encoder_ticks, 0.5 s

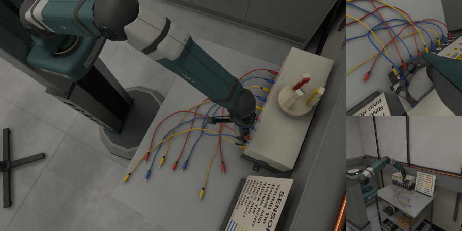R joints 6 62 70 34 -105, 709 -110 132, 28 -62 -73, 3 77 -64, 1, tips 19 35 106, 19 57 107, 6 46 62. Torso joints 809. Base. Camera 642 -305 945, -22 25 -94, 94 33 -13
2121,2751,2847,2430,851,1,19,35,106,19,57,107,6,46,62,809,0,0,2048

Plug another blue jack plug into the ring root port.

2124,2774,2798,2456,849,0,21,54,95,23,41,95,7,46,62,809,0,0,2048
